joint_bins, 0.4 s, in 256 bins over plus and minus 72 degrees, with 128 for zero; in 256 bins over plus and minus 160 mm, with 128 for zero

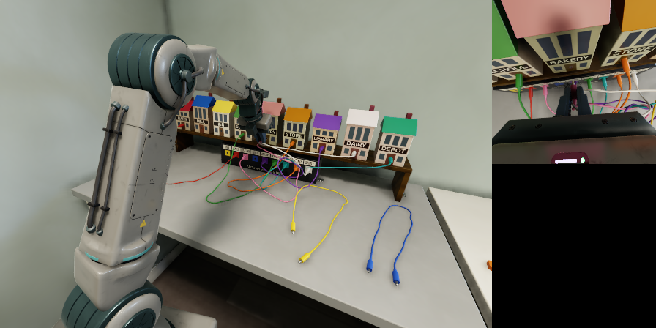R joints 22 17 12 90 -11 39 12, 662 -144 161, 54 -17 -82, -30 -95 0, 10. Torso joints 310. Base. Camera -113 -253 430, 88 19 -43, 21 -98 1

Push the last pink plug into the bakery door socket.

131 129 130 127 132 128 120 0 128 128 128 128
